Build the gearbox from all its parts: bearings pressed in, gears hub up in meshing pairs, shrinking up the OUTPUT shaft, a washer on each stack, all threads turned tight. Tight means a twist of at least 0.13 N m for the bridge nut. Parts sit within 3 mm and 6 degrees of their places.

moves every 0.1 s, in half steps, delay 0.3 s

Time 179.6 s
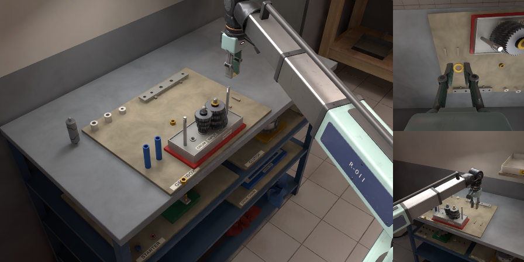C542 R528664505499600500433500426023e538611482

R428478377
R431484380
R439504394
R451524414
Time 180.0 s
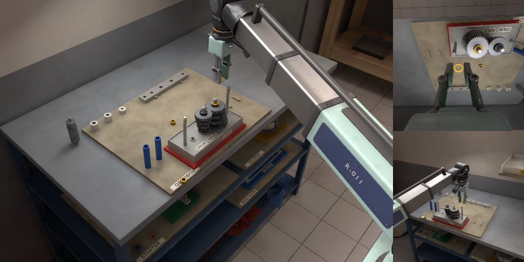C542 R517657486500600500433500426023e529606464

R469538444
R484538471
R492526489
R497514496
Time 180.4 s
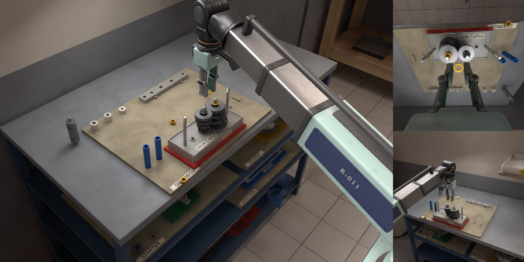C542 R507657468500600500433500426023e521606448

hold
hold
hold
hold
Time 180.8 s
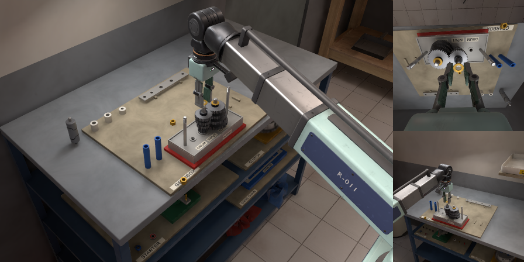C542 R505662464499600500433499426023e520610445

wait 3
R502510501
R503520499
R503528499
R503530499
R500530500
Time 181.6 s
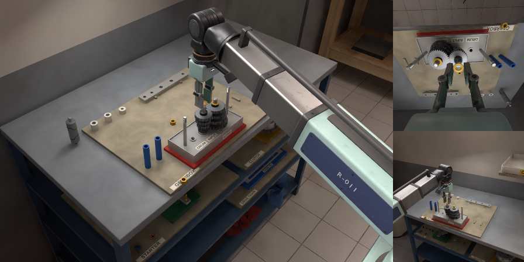C542 R505663464499600500433499426023e520610445

R500528500
hold
hold
hold
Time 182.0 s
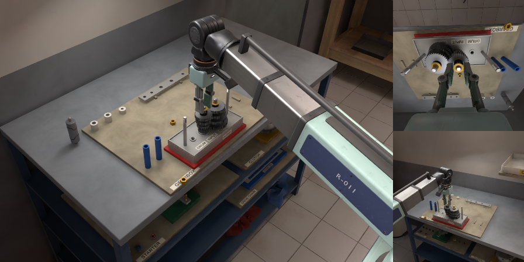C542 R505667464499600500433499426023e520614444

R500502500
hold
hold
R500500500500500500513
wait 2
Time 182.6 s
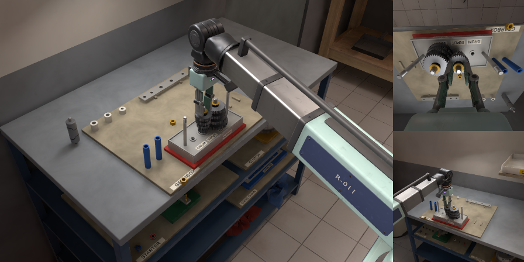C542 R505669464499600500433499426023e520616444

hold
hold
hold
R500494500
R500484500
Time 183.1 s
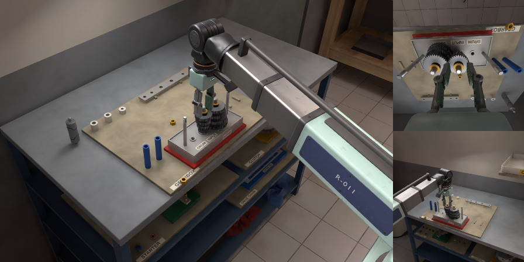C542 R505669464499600500433499426036e520616444

R493466496
R481446490
R456440476500500500496
R425452457
R400470446
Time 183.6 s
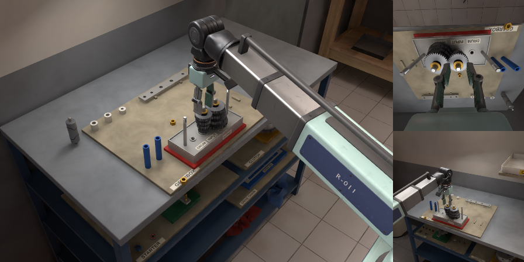C542 R505666464499600500433499426036e520615444

R385486435
R383508434
R387534436
R405560449
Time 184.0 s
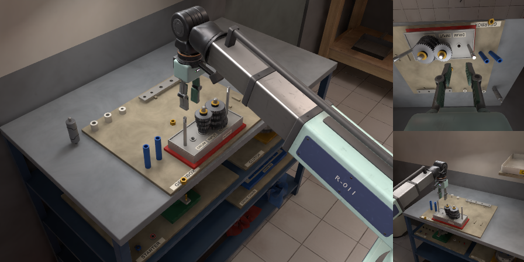C542 R493659458499600500433500426032e511608440

R433578464
R461578479
R483564489
R494542494
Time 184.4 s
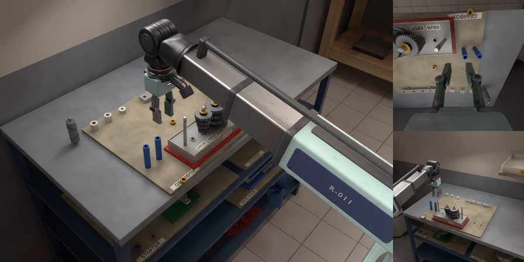C542 R475664448500600500433500426032e495611432

R498522499
R500510500500500500500
R500504500
hold
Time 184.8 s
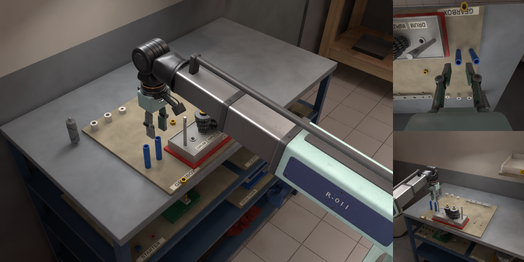C542 R472674446499600500433500426032e491620430

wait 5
R500508500
R500516500
R501532498
R501542498
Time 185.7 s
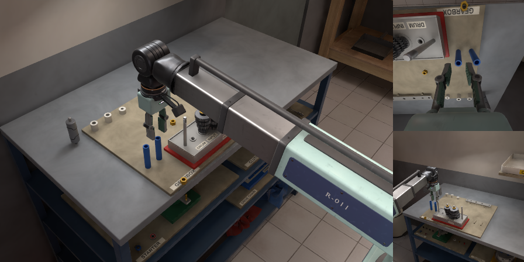C542 R472675446500600500433500426032e491621430

R501542498
R500534500
R500522500
hold
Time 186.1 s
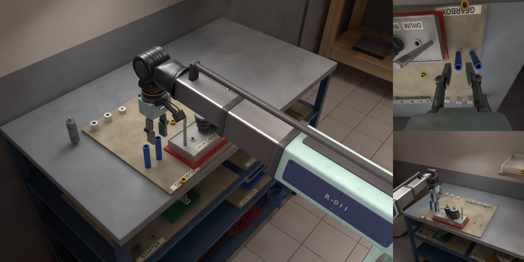C542 R472680446500600500433500426032e491625430

hold
hold
R500500500500500500476
hold
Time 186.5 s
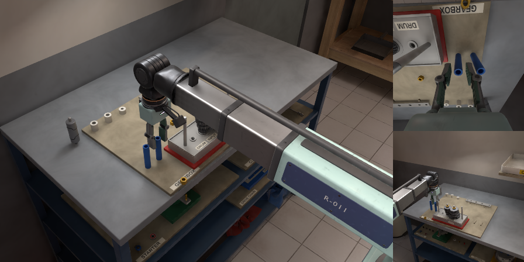C542 R472683446500600500433500426032e491628429

hold
hold
hold
hold
hold
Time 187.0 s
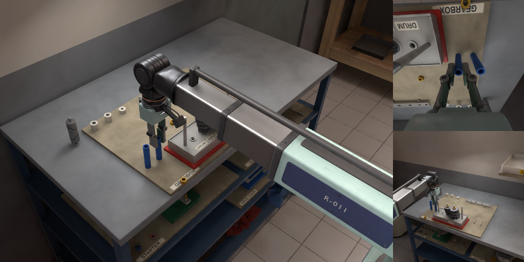C542 R472683446500600500433500426017e491628429

hold
R500488500
R500474500
R500446500
R502420501
R508394507
R517376514
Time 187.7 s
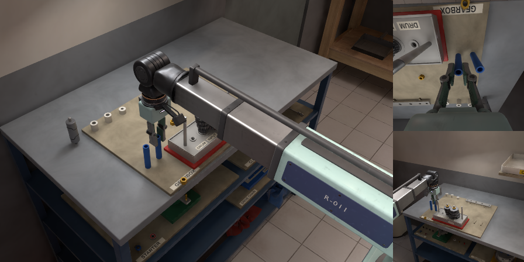C542 R472681446499600500433500426017e491627429

R536374526
R555382541
R576404557
R593426571
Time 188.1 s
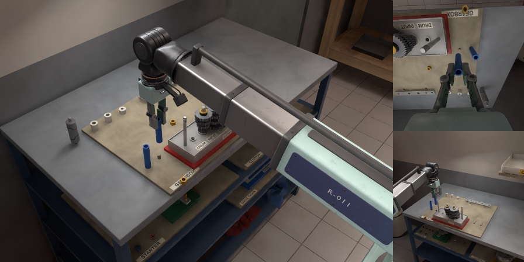C542 R474664447499600500433500426017e492614430

R605450580
R612466583
R615476585
R617482586
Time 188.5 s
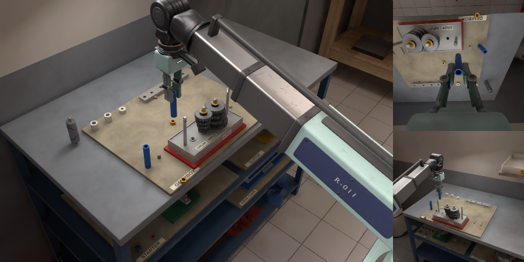C542 R486649456499600500433499426017e501600437

R616482588
R614484587
R605484580
R592488570
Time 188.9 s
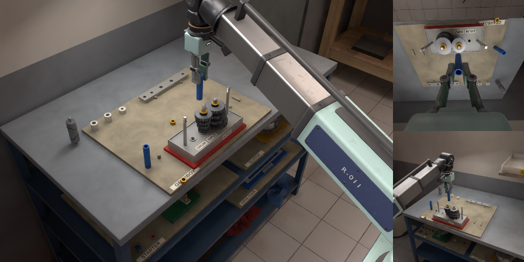C542 R504645470499600500433499426017e517595449

R566500550
R542510532
R521514516
hold
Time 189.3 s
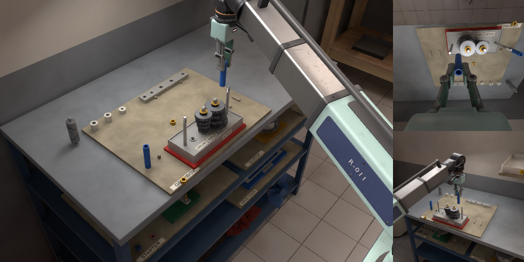C542 R521643483499600500433499426017e531593461

hold
hold
hold
hold
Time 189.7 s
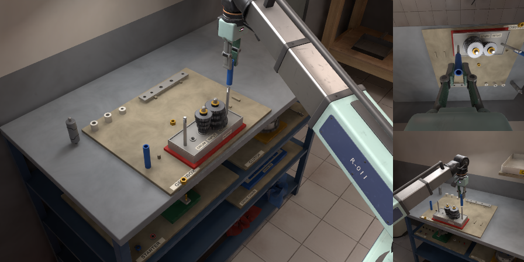C542 R525644486500600500433500426017e536595464

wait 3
R498508499
R497516501
R497522501
R499526502
R500534500
R500546500
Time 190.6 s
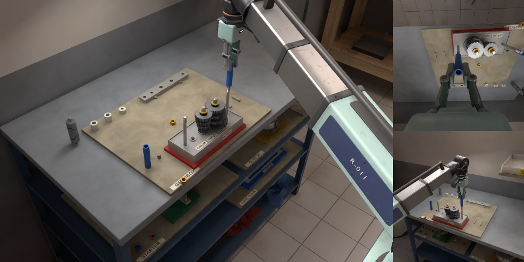C542 R524646486500600500433500426017e535595464

R500558500
R500570500
R500578500
R500580500
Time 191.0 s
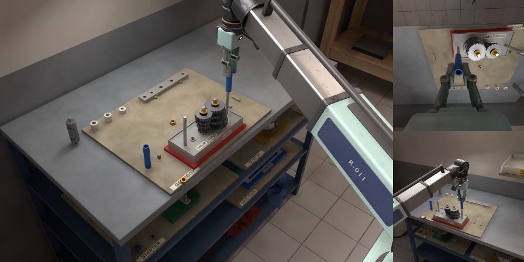C542 R524652486500600500433500426017e535600464

R500576500
R500570500
R499554497
R498538499
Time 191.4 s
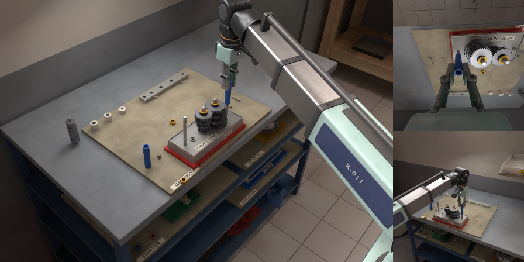C542 R524664486500600500433500426017e535610464

R498520499
hold
hold
hold
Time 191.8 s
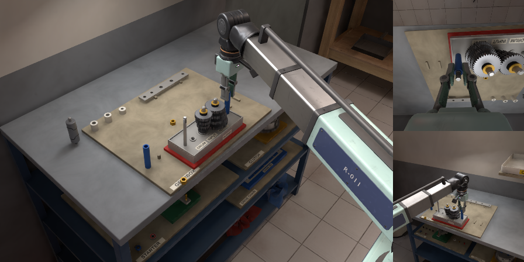C542 R524673486500600500433500426017e536619464

hold
R498500499500500500511
hold
hold
hold
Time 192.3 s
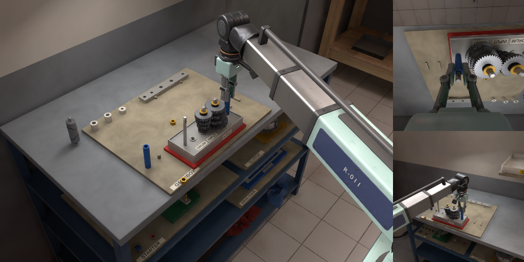C542 R524673486500600500433500426017e536620464

R502494501
R502482501
R499458497
R494428494
R475416479500500500504
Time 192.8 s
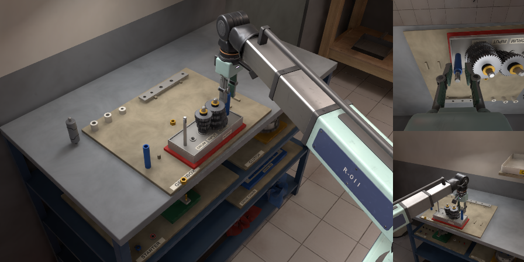C542 R524673486500600500433500426028e535620464

R446422457
R416446432
R396470414
R387492407
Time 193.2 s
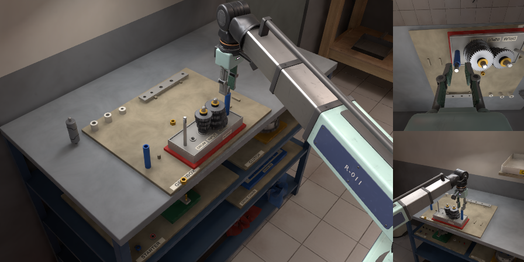C542 R523664485500600500433500426028e534612463

R383504405
R381508404
R381508406
R381508406
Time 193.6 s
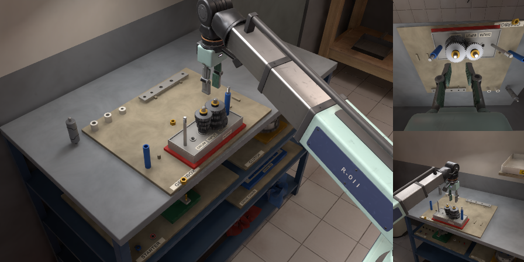C542 R508657473500600500433500426032e522606452

R381508404
R383514405
R387526407
R401546419
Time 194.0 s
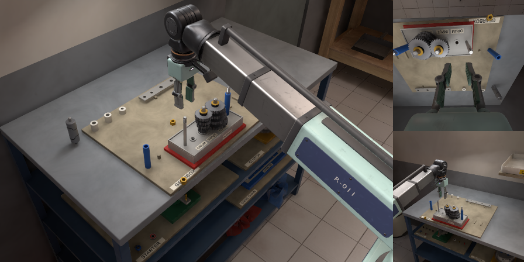C542 R489658458500600500433500426032e505607439

R424570438
R451578460
R475568479
R489546492
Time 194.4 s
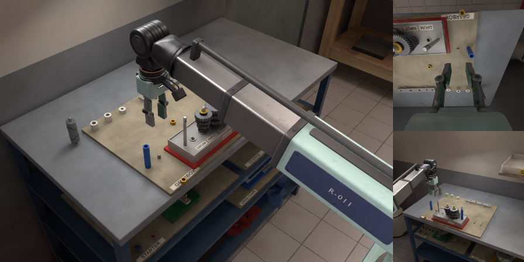C542 R471662443500600500433500426032e489610427

hold
R498512499
hold
R500502500
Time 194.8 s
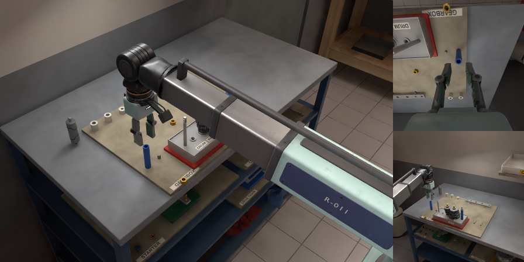C542 R465673438500600500433500426032e484620423

hold
hold
hold
hold
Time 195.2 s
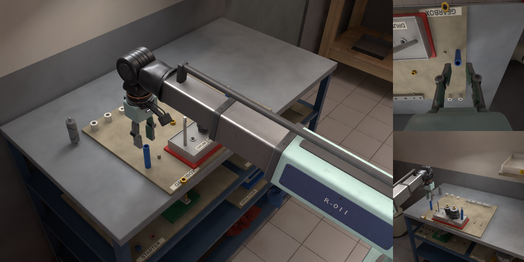C542 R464675438500600500433500426032e484621422

hold
R501508498
R503518499
R503532499
R503542499
R500542500
R500536500
hold
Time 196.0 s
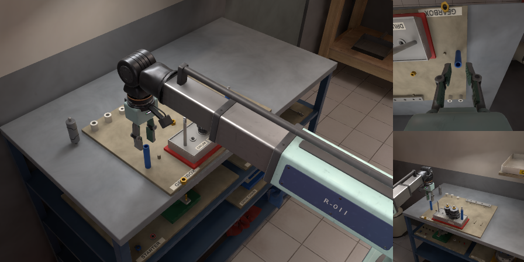C542 R465677438500600500433500426032e485623422

hold
hold
R500502500500500500477
hold
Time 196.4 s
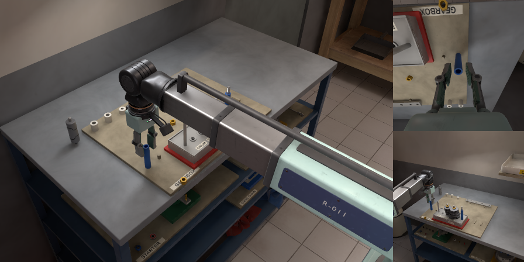C542 R465683438500600500433500426032e485628422

hold
hold
hold
hold
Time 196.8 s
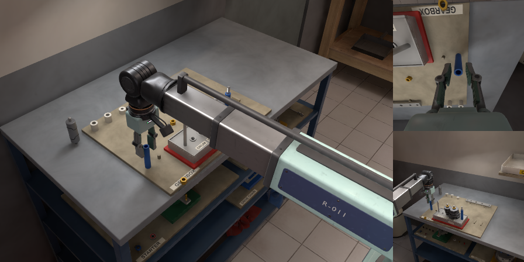C542 R465683438500600500433500426028e485628422

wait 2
R500488500
R500474500
R500444500
R502418501
R513394505
